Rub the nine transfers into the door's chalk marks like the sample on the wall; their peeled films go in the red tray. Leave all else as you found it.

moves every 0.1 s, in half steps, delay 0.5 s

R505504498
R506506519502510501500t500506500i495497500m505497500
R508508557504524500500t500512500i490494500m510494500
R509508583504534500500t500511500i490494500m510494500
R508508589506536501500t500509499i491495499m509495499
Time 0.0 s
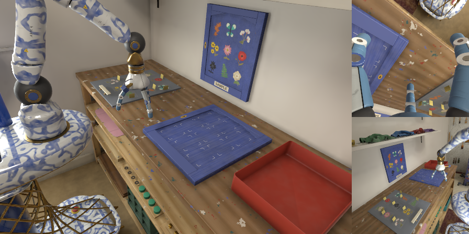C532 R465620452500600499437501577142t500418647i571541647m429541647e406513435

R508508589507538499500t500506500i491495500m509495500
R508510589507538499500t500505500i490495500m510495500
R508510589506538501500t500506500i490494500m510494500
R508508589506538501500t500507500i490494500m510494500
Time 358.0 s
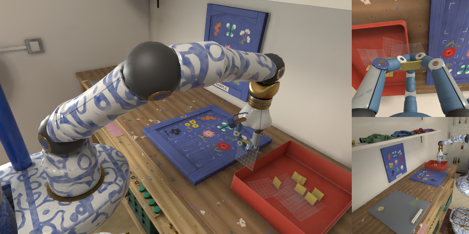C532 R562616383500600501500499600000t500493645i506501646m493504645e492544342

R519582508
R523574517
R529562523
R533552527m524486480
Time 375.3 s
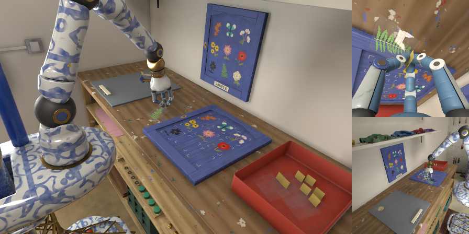C532 R496629469517598512579479557000t500491647i506504646m493504646e442517407

B501469501
B500482501
hold
hold
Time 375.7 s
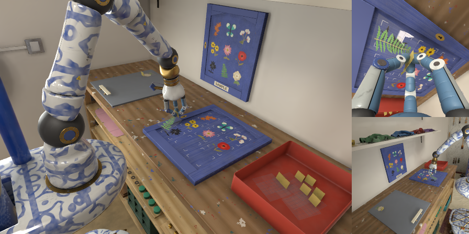C532 R510627446516598514579478557000t500491647i506504646m493504646e457518391

hold
hold
hold
hold
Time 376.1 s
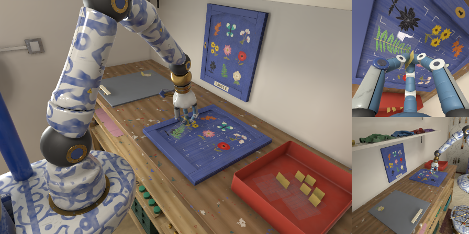C532 R515629442516598513579479558000t500491647i506504646m493504646e464519385

R503504499
R519518494
R536536488
R544544486
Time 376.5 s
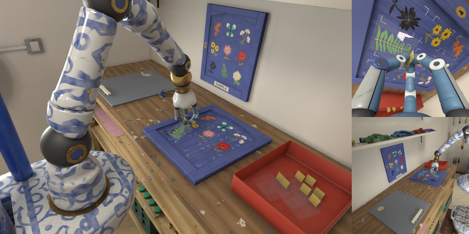C532 R515629442517598513579479558000t500491647i506504646m493504646e463519385

R544544486
R533540490
R521536495
R509530500
R504526500i494495496
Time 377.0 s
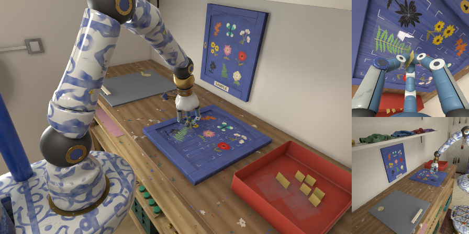C532 R521635440516598513579479558000t500491647i506504646m493504646e468522387

R502516501
R500508500
hold
hold
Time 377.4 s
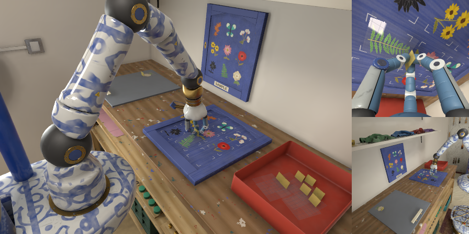C532 R526641439516598512579480558000t500491647i506505646m493504646e474526390

hold
hold
R501504503
hold
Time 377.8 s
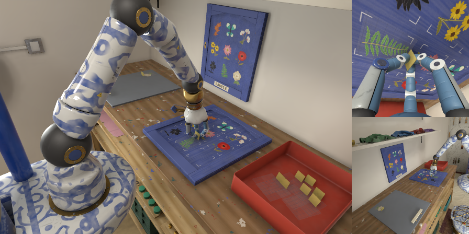C532 R526644439516598513579479558000t500491647i506505646m493505646e475527391

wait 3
Rt500503498i497497497m503497497
Rt500498499i502500499m498500499
Rt500495500i506502500m495502500
Ri507502501m494502501
Rt500496501i506502501m495502501
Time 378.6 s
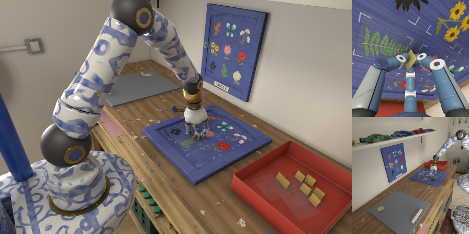C532 R526644440516598513579479558001t500491647i506505646m493505646e475527391

R500498500t500498500i503501500
R500480500m499501500
R500462500t500501500
R498470499t500501500
R500488500i499500500
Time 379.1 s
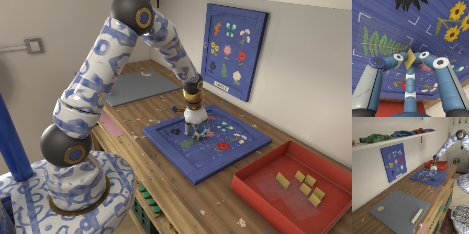C532 R526644440516598513579479558013t500485647i513507647m488507647e475527391

hold
hold
R479506505491500513500t500503500i498499500m502499500
R461510508482500524500t500504498i496498498m504497498
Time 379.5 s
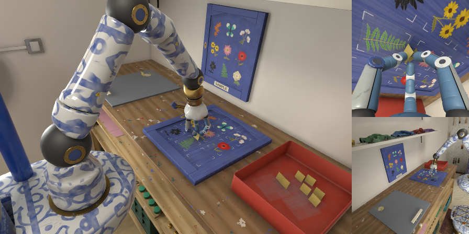C532 R526638440517598513579479558014t500486647i513507646m487508647e473524389

R460520510482500524500t500512494i486492492m515491491
R471528507488502518500t500501499i499499499m502499499
R485532503494502511500t500507497i492495495m509495495
R496534498497500505500t500501500i499500500m501500500
